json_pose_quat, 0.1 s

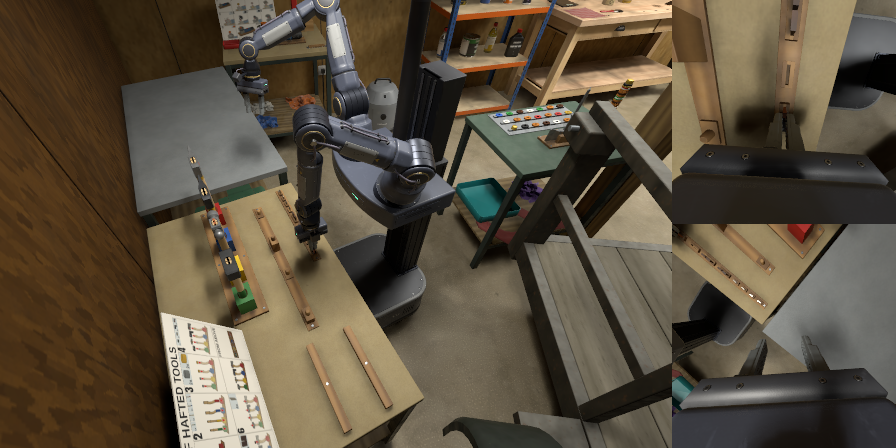R 374 -429 1080, 13 12 -98, 71 -71 0, 49. L 362 71 764, -1 0 -100, -100 -1 1, 5. Base. Camera 622 800 1746, -30 -60 -74, -89 45 -1
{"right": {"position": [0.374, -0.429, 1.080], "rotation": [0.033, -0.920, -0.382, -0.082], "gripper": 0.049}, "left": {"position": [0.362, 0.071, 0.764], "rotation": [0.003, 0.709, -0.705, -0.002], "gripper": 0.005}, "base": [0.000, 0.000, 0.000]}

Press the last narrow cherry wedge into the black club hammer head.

{"left": {"position": [0.362, 0.071, 0.782], "gripper": 0.000}}
